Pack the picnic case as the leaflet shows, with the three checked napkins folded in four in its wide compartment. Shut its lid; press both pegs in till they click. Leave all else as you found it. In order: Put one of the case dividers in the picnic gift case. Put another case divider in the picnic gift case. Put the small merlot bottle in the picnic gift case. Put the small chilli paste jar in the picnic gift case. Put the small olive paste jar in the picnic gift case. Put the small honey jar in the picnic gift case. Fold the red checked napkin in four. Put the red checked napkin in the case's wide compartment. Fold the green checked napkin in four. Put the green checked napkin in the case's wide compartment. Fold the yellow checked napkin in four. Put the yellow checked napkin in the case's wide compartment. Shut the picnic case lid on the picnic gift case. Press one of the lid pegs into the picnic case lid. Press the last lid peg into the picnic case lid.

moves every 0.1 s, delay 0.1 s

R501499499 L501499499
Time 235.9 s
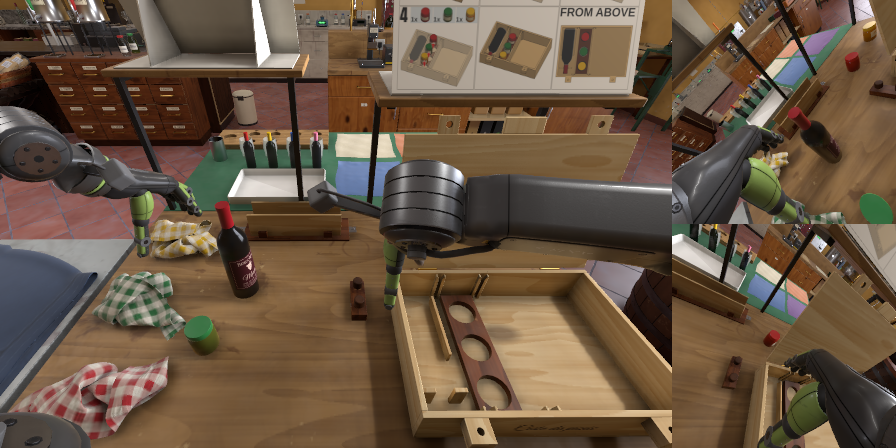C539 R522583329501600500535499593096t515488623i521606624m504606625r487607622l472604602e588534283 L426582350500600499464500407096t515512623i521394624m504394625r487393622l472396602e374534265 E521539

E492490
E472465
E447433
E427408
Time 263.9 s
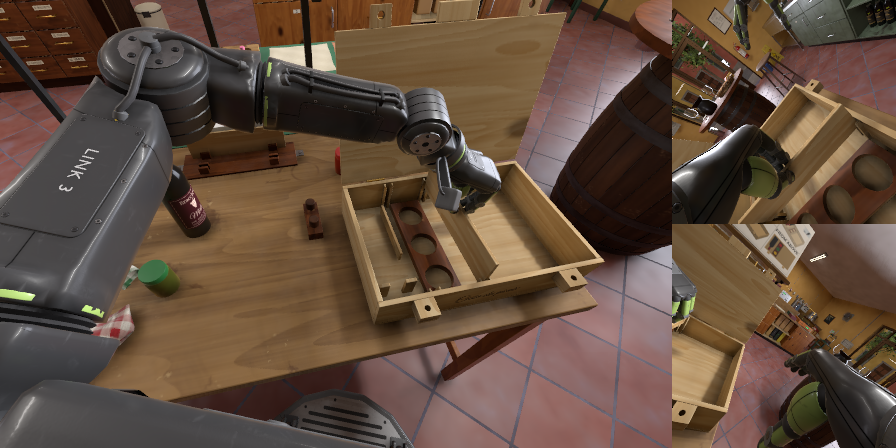C552 R623573309502590543505457590096t515488623i521606624m504606625r487607622l472604602e622580203 L554601340506598517400506497000t515461624i522445626m504447626r487449621l472450610e453538325 E510552

L499504499
L499504499
L498505499
L498505499
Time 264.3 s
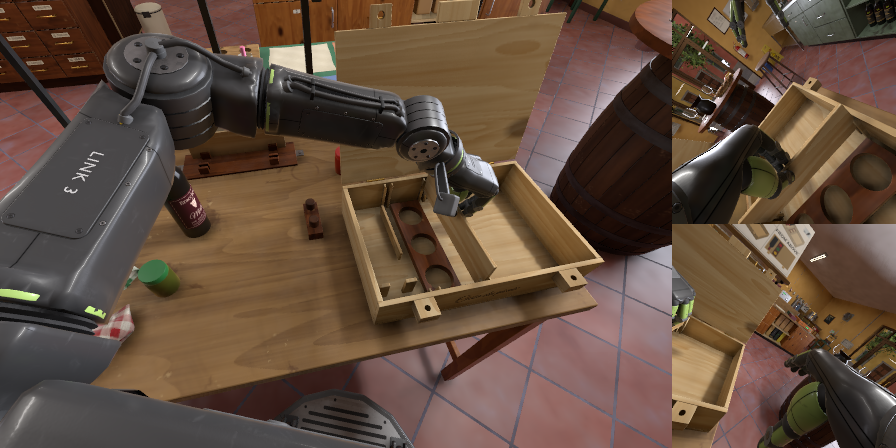C552 R623573309502590543505457590096t515488623i521606624m504606625r487607622l472604602e622580203 L554604340506598517400506497000t515461624i522445626m504447626r487449621l472450610e454539325 E510552

L499504499
L499504499
L499505499
L499505499
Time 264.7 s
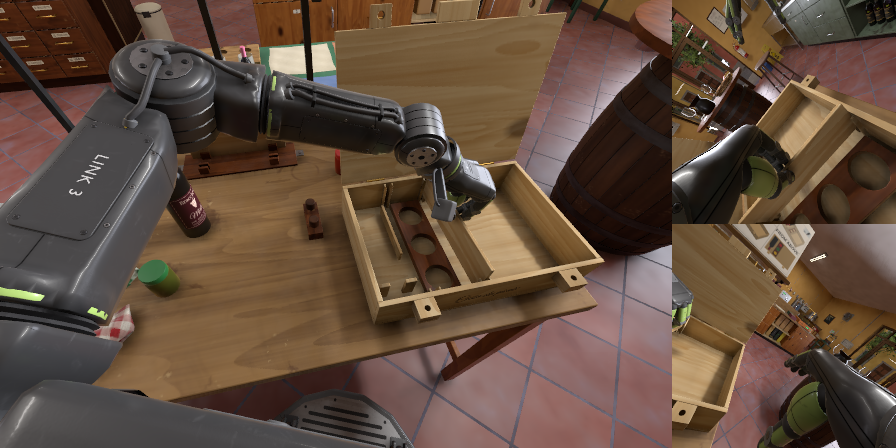C552 R623573309502590543505457590096t515488623i521606624m504606625r487607622l472604602e622580203 L554606339506598517400506497000t515461624i522445626m504447626r487449621l472450610e454540325 E510552

L499504499
L498504499
L498504499
L499504499
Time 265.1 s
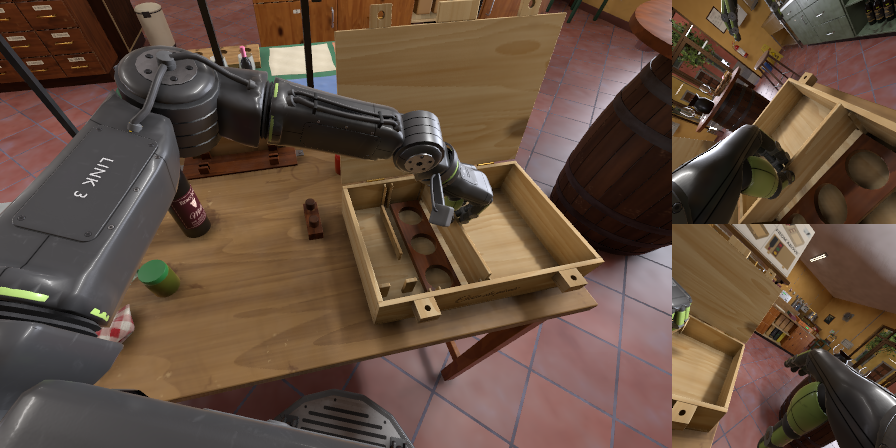C552 R623573309502590543505457590096t515488623i521606624m504606625r487607622l472604602e622580203 L554609339506598517400506497000t515461624i522445626m504447626r487449621l472450610e454542325 E510552

L499505499
L499505499
L499504499
L498504499
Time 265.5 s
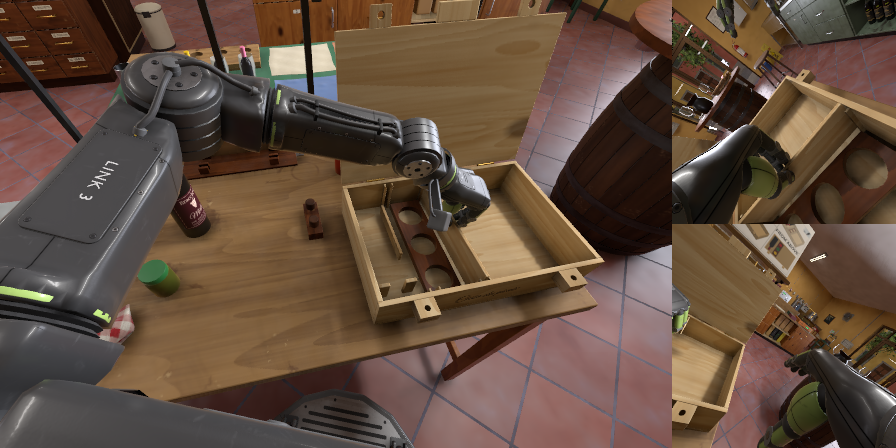C552 R623573309502590543505457590096t515488623i521606624m504606625r487607622l472604602e622580203 L554611339506598517400506497000t515461624i522445626m504447626r487449621l472450610e454543325 E510552

L498505499
L499505499
hold
Li497525487m501506496r501504498
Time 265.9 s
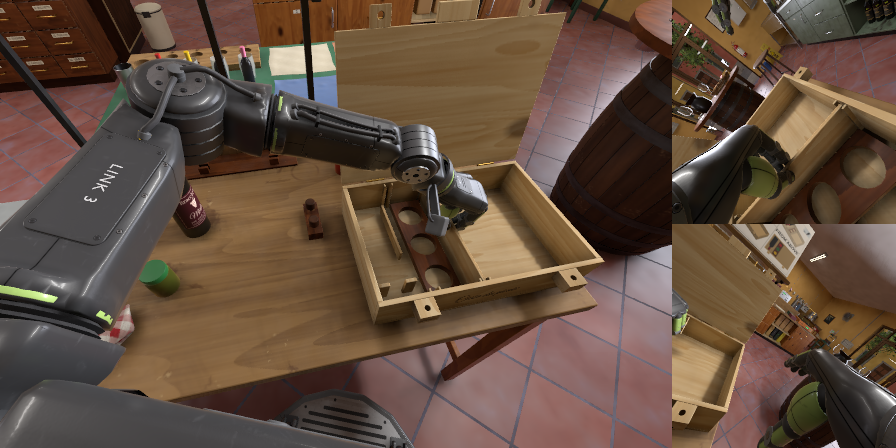C552 R623573309502590543505457590096t515488623i521606624m504606625r487607622l472604602e622580203 L554614339506598517400506497000t515461624i522445626m504447626r487449621l472450610e455545326 E510552

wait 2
L498500500
hold
L498501500
L499502500
L498503500
L498504500
L498505500
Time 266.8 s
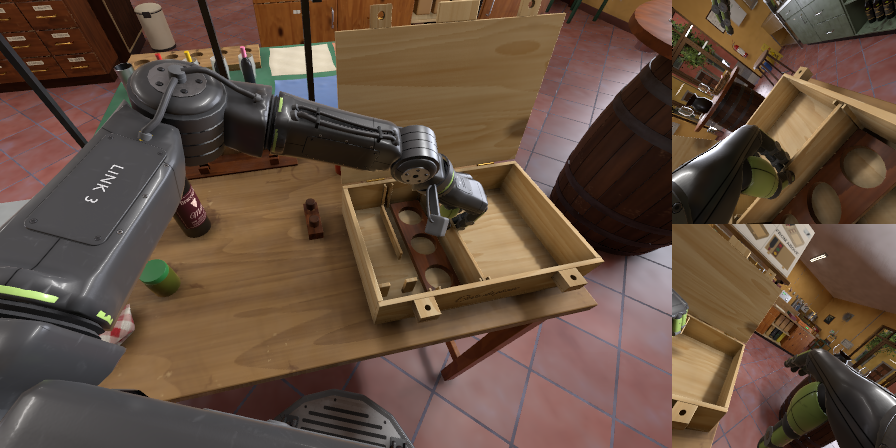C552 R623573309502590543505457590096t515488623i521606624m504606625r487607622l472604602e622580204 L554614340506598517400507497000t515461624i521445626m505447625r487449621l472450610e455545326 E510552

Li497526487m500506498r501503499
L498506500
L499499500
hold
L499500500
hold
